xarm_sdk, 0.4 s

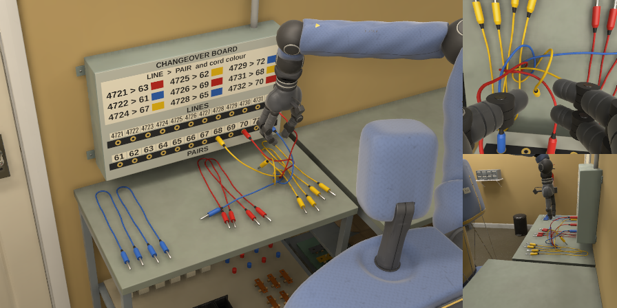R 831 -298 200, 9 0 -100, -1 100 -1, 24, tips 0 -24 176, 15 23 178, -15 23 178. Base. Camera -484 616 1312, 69 -40 -60, -48 -88 3
arm.set_servo_cartesian([830.9, -297.7, 200.2, -179.7, 4.9, -179.3])
arm.set_gripper_position(134)
arm.move_thumb(0.0, -23.8, 176.4)
arm.move_index(15.2, 22.6, 178.0)
arm.move_middle(-15.2, 22.7, 178.1)
base.move(0.0, 0.0, 0.0)

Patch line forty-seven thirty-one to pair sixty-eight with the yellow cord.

arm.set_servo_cartesian([787.3, -291.6, 174.5, -179.8, 2.3, -181.9])
arm.move_thumb(0.0, -23.2, 176.1)
arm.move_index(15.2, 22.7, 178.0)
arm.move_middle(-15.2, 22.6, 178.1)
base.move(0.1, 0.1, 0.0)
